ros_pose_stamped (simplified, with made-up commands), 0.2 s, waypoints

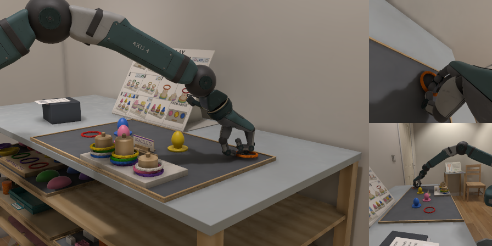R 761 204 810, 0 0 -100, 97 26 0, 0, tips 18 37 105, 19 54 108, 7 43 71. Base. Camera 551 -781 1135, 7 97 -23, 100 -7 0
pose: {position: {x: 0.7606, y: 0.2039, z: 0.8099}, orientation: {x: -0.609, y: -0.793, z: 0.001, w: 0.001}}
gripper: {position: 0.0000}
thumb: {thumb_x: 0.0180, thumb_y: 0.0365, thumb_z: 0.1054}
index: {index_x: 0.0192, index_y: 0.0539, index_z: 0.1075}
middle: {middle_x: 0.0066, middle_y: 0.0433, middle_z: 0.0707}
base: {forward: 0.0000, left: 0.0000, turn_left: 0.000}

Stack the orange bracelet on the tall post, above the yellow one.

pose: {position: {x: 0.7568, y: 0.2024, z: 0.8245}, orientation: {x: -0.609, y: -0.793, z: -0.002, w: 0.000}}
thumb: {thumb_x: 0.0182, thumb_y: 0.0389, thumb_z: 0.1045}
index: {index_x: 0.0197, index_y: 0.0514, index_z: 0.1061}
middle: {middle_x: 0.0066, middle_y: 0.0433, middle_z: 0.0694}
base: {forward: 0.0002, left: 0.0000, turn_left: 0.000}
